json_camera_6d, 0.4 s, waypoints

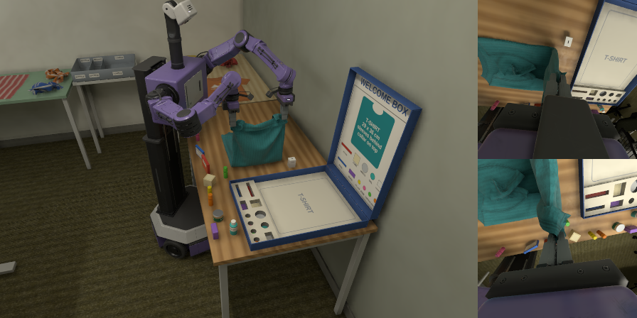R -30 -172 1530, 2 85 53, 24 51 -83, 7. L 224 -212 1586, 2 84 53, 24 51 -82, 7. Base. Camera 1056, 0 -80 -59
{"right": {"position": [-0.030, -0.172, 1.530], "rotation": [0.971, -0.144, 0.189, 0.237, 0.513, -0.825], "gripper": 0.007}, "left": {"position": [0.224, -0.212, 1.586], "rotation": [0.971, -0.148, 0.189, 0.238, 0.514, -0.824], "gripper": 0.007}, "base": [0.000, 0.000, 0.000]}

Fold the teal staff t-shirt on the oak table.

{"right": {"position": [-0.030, -0.172, 1.533], "rotation": [0.971, -0.145, 0.189, 0.237, 0.516, -0.823], "gripper": 0.005}, "left": {"position": [0.224, -0.213, 1.588], "rotation": [0.972, -0.143, 0.189, 0.236, 0.520, -0.821], "gripper": 0.005}, "base": [0.000, 0.000, 0.000]}
